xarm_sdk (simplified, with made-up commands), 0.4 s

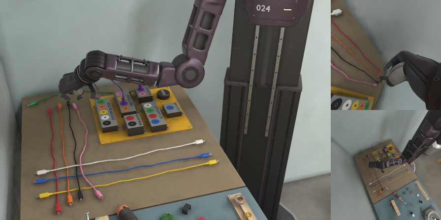R 203 -583 150, -51 -14 -85, 27 -96 0, 8, tips 13 25 104, 13 55 105, 6 36 62, -8 34 55, -18 33 50. Base. Camera 1222 -39 829, -81 -20 -55, -23 97 -1
arm.set_servo_cartesian([203.1, -583.3, 149.8, -179.8, 31.8, 15.9])
arm.set_gripper_position(87)
arm.move_thumb(12.7, 24.6, 104.3)
arm.move_index(12.7, 54.7, 105.1)
arm.move_middle(5.7, 36.2, 62.1)
arm.move_ring(-8.5, 34.0, 55.1)
arm.move_little(-18.1, 32.7, 49.8)
base.move(0.0, 0.0, 0.0)

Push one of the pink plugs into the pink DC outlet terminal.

arm.set_servo_cartesian([108.9, -633.4, 132.4, -180.0, 34.7, 30.1])
arm.set_gripper_position(89)
arm.move_thumb(12.6, 24.7, 104.4)
arm.move_index(13.0, 55.1, 105.0)
arm.move_middle(5.7, 36.4, 61.5)
arm.move_ring(-8.5, 34.0, 55.2)
arm.move_little(-17.7, 32.7, 49.2)
base.move(0.1, -0.1, 0.0)
